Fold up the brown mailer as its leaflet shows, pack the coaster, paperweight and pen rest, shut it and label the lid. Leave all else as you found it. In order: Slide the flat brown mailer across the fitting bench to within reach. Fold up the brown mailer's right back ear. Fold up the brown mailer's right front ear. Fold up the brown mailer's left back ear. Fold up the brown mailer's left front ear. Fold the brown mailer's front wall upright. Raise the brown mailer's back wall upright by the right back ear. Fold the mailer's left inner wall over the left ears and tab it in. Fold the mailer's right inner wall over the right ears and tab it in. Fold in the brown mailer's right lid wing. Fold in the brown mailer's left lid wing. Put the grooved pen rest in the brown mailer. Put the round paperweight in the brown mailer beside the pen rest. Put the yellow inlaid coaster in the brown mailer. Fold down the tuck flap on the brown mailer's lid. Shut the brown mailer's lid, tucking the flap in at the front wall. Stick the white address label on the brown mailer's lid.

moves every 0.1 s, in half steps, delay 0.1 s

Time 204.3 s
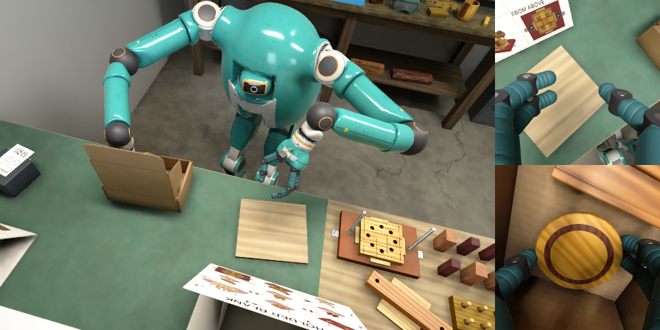C553 R420734407500600500527500404086t500449645i512551646m488552646e409668481 L528684374455583467433493574050t500534646i512467647m488467647e625658402

R500496500t500497500i500504500m500503500 L438504515502494536500
R500488500t500496500i500504500m500504500 L439504513502494536500
R500480500i500504500m500503500 L439504513500494535500
R500470500i500502500m500501500 L441504514500494535500
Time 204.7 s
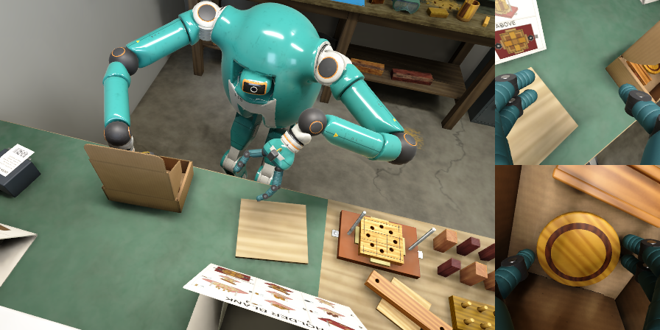C553 R420732407500600500527500404093t500445646i512555646m488556646e409667481 L514685377436569465434475571088t500553646i512448647m488448647e622669401

R500436500e494462499 L440504516500494535500
R500406500498502499500t500499500e490448501 L441504514502494536500
R503410502495514492500 L446504510501494538500
R508432507493528484500 L450506506504496537500e466592531
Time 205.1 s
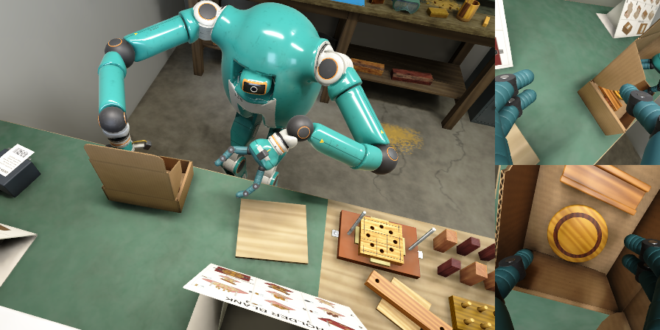C553 R420717407501600499525498403095t500443646i512556646m488556646e407660482 L500685380422550462440457567089t500554646i512447647m488448647e615683402

R508454507486542476500 L455502501511502532500e464580530
R509472508482554471500 L459502494518508525500e471546518
R510480511479560469500 L464500490525516517500e482508499
R512480512479560469500 L469498486530520513500
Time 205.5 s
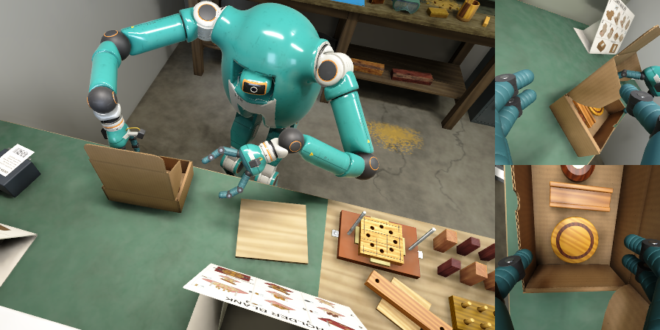C553 R423708408517597484489486402096t500443646i512556646m488556646e402658490 L490686380412535469453438563089t500554646i512447647m488448647e608699408

R514482511480558467500 L471498483532522512500
R514482511480558467500 L470498480532522512500
R514482511480558467500 L471498478532520509500
R514482508480560467500 L474498478532522509500
